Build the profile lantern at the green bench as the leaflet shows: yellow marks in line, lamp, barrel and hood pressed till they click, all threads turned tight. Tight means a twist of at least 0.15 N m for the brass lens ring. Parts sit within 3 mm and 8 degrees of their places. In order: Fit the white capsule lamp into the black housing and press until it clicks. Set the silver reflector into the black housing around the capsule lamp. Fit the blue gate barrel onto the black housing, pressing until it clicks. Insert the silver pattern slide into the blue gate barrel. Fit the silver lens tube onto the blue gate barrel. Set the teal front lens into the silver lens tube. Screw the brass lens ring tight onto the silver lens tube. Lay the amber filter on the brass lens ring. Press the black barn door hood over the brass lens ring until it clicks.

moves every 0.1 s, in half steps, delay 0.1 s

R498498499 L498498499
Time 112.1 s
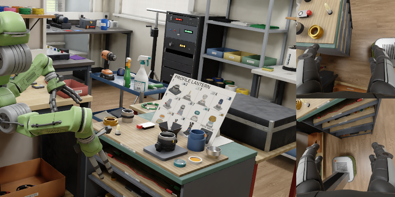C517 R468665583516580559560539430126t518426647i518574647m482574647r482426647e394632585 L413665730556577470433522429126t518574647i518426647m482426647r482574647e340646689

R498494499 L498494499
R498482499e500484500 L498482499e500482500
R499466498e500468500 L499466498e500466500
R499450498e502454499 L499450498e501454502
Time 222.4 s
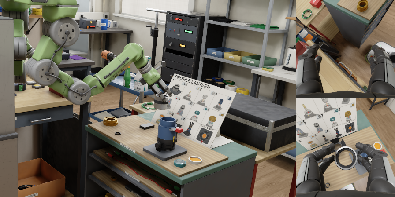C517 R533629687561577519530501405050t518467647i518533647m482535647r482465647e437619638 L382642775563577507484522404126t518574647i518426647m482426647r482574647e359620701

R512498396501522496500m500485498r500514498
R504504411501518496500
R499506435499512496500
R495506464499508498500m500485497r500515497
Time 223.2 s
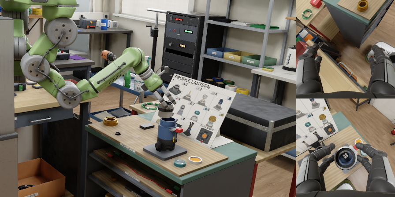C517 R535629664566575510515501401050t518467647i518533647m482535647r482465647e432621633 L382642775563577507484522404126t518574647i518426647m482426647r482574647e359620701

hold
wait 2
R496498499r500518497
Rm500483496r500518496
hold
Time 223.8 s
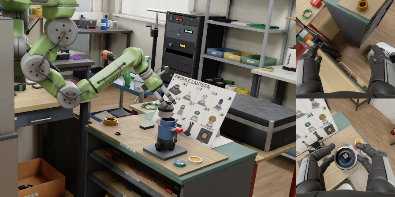C517 R535629664566575510515501401050t518467647i518533647m482535647r482465647e432621633 L382642775563577507484522404126t518574647i518426647m482426647r482574647e359620701

Rr500519496
R500500500
R506500500499500504500
R511502501499500511500
R521502502497500518500m500482496r500520496
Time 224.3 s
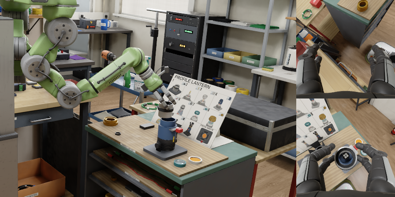C517 R536630664564576510515500401050t518467647i518533647m482535647r482465647e434620634 L382642775563577507484522404126t518574647i518426647m482426647r482574647e359620701

R528506502496500522500
R528504502496500522500
R521506502498500520500m500482495r500520495
R511510501499500511500r500521495
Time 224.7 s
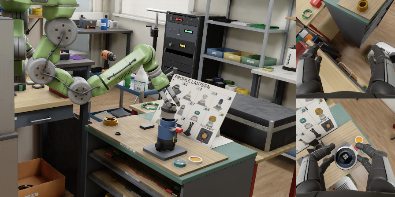C517 R540631665554584508514500401050t518467647i518533647m482535647r482465647e443616637 L382642775563577507484522404126t518574647i518426647m482426647r482574647e359620701

R502512499m500481495
R502508499
R504502499r500521495
R498500499501500489500
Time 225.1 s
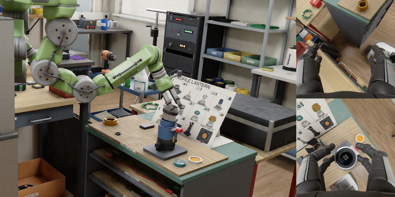C517 R542634665550586508514500401050t518467647i518533647m482535646r482465647e447615638 L382642775563577507484522404126t518574647i518426647m482426647r482574647e359620701

R487504498504500478500
R478508496504500472500m500480496r500522495
R475510495504500472500
R482516495502500480500
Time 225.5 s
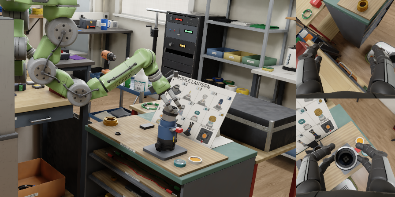C517 R540635665562578509514500401050t518467647i518533647m482535646r482465647e436622635 L382642775563577507484522404126t518574647i518426647m482426647r482574647e359620701

R491522497
R499524498m500479496r500523495
R499524498
R499514498m500479495r500523494
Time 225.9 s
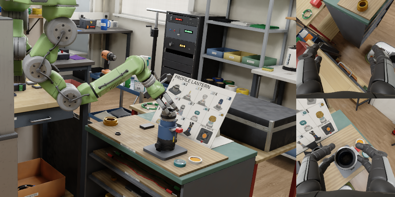C517 R539638665566574510514501401050t518467647i518533647m482535646r482465647e432624633 L382642775563577507484522404126t518574647i518426647m482426647r482574647e359620701

Rm500478495
hold
Rr500524494
R499504498t500497500i500503500m500481496r500521495
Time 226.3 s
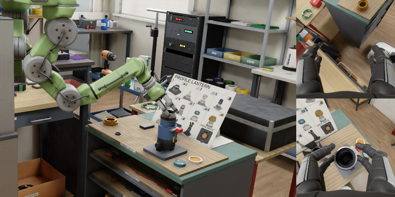C517 R539640665567574510515500401050t518467647i518533647m482535646r482465647e432624633 L382642775563577507484522404126t518574647i518426647m482426647r482574647e359620701

Rt500491500i500509500m500487497r500515496
Rt500488500i500512500m500492499r500510498
Rm500494499r500508498
Rm500496499r500506499
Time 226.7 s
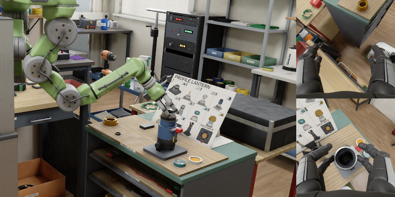C517 R539640665567574510515500401071t518456647i518543647m482535646r482464646e432624633 L382642775563577507484522404126t518574647i518426647m482426647r482574647e359620701

Rm500498500r500505499
Rm500500499r500503499
Rm500501500r500501499
Rm500503500r500499500
Rm500504501r500498500
Rm500506501r500496501
Rm500506501r500495501
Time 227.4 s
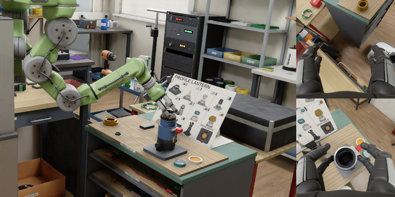C517 R539640665566574510514500401075t518455647i518545647m482540647r482462646e432624633 L382642775563577507484522404126t518574647i518426647m482426647r482574647e359620701

Rm500505500r500495501
Rr500495500
Rr500496500
Rm500501500
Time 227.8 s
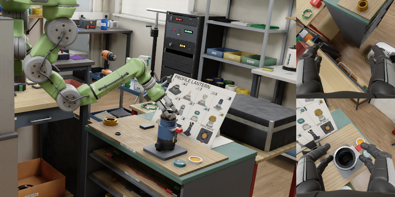C517 R539640665566574510514500401075t518455647i518545647m482545647r482456647e432624633 L382642775563577507484522404126t518574647i518426647m482426647r482574647e359620701

hold
hold
R491482497
R484464495501500502500t500503500i500497500m500497500r500503500
R479448487502498508500i500495500m500495500r500505500
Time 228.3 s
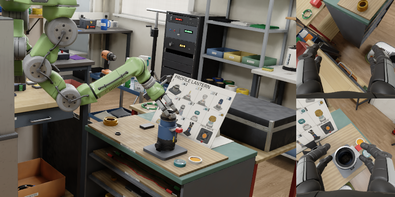C517 R538638665566574510514500401075t518455647i518545647m482545647r482455647e431624633 L382642775563577507484522404126t518574647i518426647m482426647r482574647e359620701

R477440478503498518500t500511499i500484498m500484498r500516498
R473434460504498528500t500502500i500497500m500497500r500503500
R470432444506498534500i500502500m500502500r500498500
R473440425507500536500
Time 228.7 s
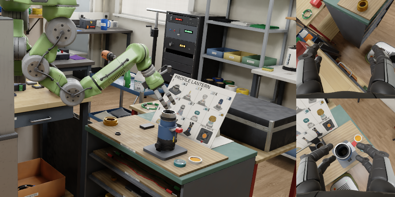C517 R532625657553584513516506401062t518460647i518537646m482538646r482462646e437615633 L382642775563577507484522404126t518574647i518426647m482426647r482574647e359620701

R477458411506500534500e543452485
R491494402504500526500e538476480
R507532406502500520500
R519566419500502515500
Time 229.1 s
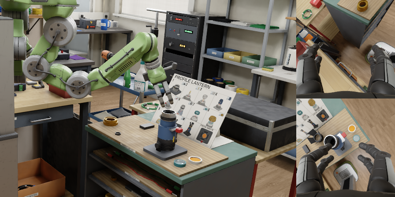C517 R530621641538591516514511402067t518459647i518541647m482541646r482459647e443609631 L382642775563577507484522404126t518574647i518426647m482426647r482574647e359620701

R526582435
R532592453498504499500
R534596467496506493500
R536600481493506485500
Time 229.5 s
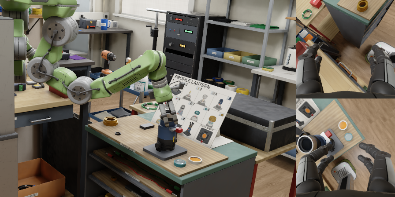C517 R536639629534593515512512401067t518459647i518541647m482541646r482459647e446614628 L382642775563577507484522404126t518574647i518426647m482426647r482574647e359620701

R538600493494506479500
R536600508494506473500
R534594517492508467500
R530580524492506467500
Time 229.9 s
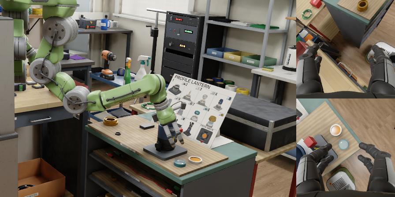C517 R544659628547588510509506401067t518459647i518541647m482541646r482459647e442624628 L382642775563577507484522404126t518574647i518426647m482426647r482574647e359620701

R525562526494506468500
R518542524496504474500
R510526518497502482500
R505512509
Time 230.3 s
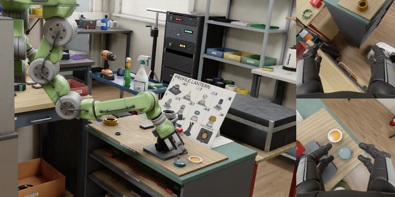C517 R549671633562578505506501400067t518459647i518541647m482541646r482459647e434631630 L382642775563577507484522404126t518574647i518426647m482426647r482574647e359620701

hold
R498498501501500498500
hold
hold
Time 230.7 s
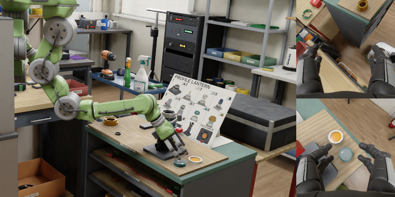C517 R550672634565576504506500400067t518459647i518541647m482541646r482459647e433632630 L382642775563577507484522404126t518574647i518426647m482426647r482574647e359620701

R504514499
R509528501
R513538500
R515536500
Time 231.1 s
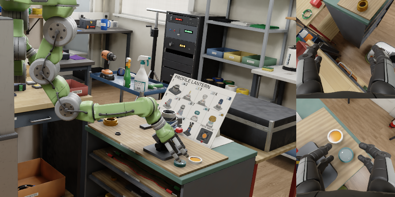C517 R552676634565576504506500400067t518459647i518541647m482541646r482459647e434632630 L382642775563577507484522404126t518574647i518426647m482426647r482574647e359620701

R510532499
R506522500499500498500e506514500 Le500498500
R504510501e504512501
R500502500e502508499
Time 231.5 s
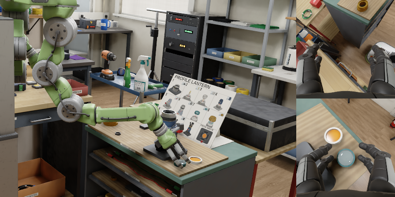C517 R554682634565576504506500400067t518459647i518541647m482541646r482459647e436634630 L382642775563577507484522404126t518574647i518426647m482426647r482574647e359620701

hold
Rt500503500i500497500m500497500r500503500
Rt500508500i500492500m500492500r500508500
Rt500501500i500498500m500498500r500502500
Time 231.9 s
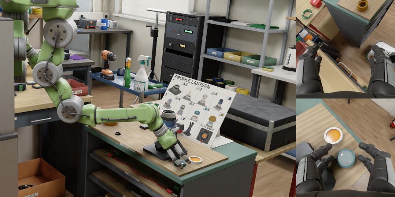C517 R554682634565576504506500400062t518461647i518539647m482539647r482461647e436635630 L382642775563577507484522404126t518574647i518426647m482426647r482574647e359620701

Rt500506499i500491499m500491499r500509499
Rt500502500i500498500m500498500r500502500
Rt500505500i500495500m500495500r500505500
Rt500505500i500496500m500496500r500504500
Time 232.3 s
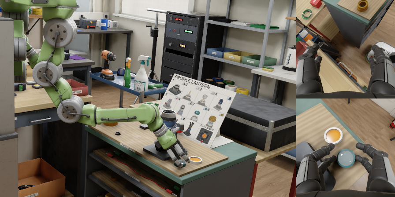C517 R554682634565576504506500400052t518466647i518533646m482534646r482466646e436635630 L382642775563577507484522404126t518574647i518426647m482426647r482574647e359620701

Rt500503500
Rt500508498i500487497m500487497r500513497
Rt500514496i500479494m500478494r500522494
Rt500515495i500478493m500474492r500525492
